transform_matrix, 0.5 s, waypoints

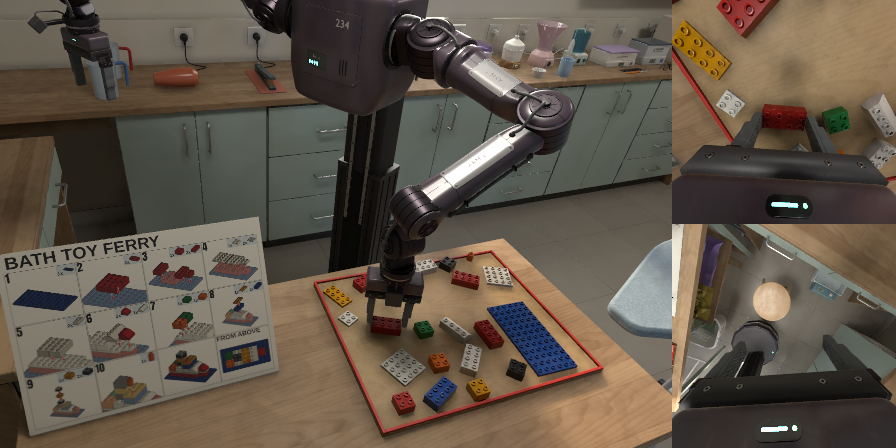R 512 -369 362, 0 0 -100, 0 -100 0, 110. L 379 384 41, 0 0 -100, -53 85 0, 63. Base. Camera 1053 685 779, -68 -46 -57, -60 79 8
right matrix: 1.000 0.000 -0.002 0.512 0.000 -1.000 0.001 -0.369 -0.002 -0.001 -1.000 0.362; gripper: 0.110
left matrix: -0.846 -0.533 -0.003 0.379 -0.533 0.846 0.002 0.384 0.001 0.003 -1.000 0.041; gripper: 0.063
base: 0.000 0.000 0.000

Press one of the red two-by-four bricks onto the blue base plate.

right matrix: 1.000 0.000 -0.001 0.513 0.000 -1.000 0.002 -0.369 -0.001 -0.002 -1.000 0.362
left matrix: -0.846 -0.533 -0.004 0.380 -0.533 0.846 0.001 0.384 0.003 0.003 -1.000 0.040; gripper: 0.051
